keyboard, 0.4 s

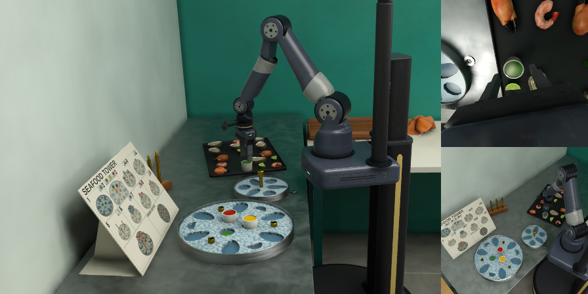R 63 694 1940, 0 100 0, -34 0 94, 64. Base. Camera 761, -2 32 95, 100 7 0

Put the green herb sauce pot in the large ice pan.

> a1 s1
